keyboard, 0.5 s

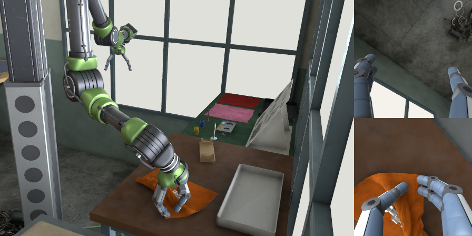R 12 577 773, 0 100 0, -91 0 -40, 16, tips 0 -17 145, 12 16 146, -12 16 146. L -345 429 1961, 0 100 0, -97 0 -24, 126, tips 0 75 145, 12 -74 147, -12 -74 147. Base. Camera 593, 2 35 94, 100 -5 0

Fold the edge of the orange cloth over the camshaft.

R> d7 w3 x13 thumb 0 6 0 index 0 -7 0 middle 0 -7 0
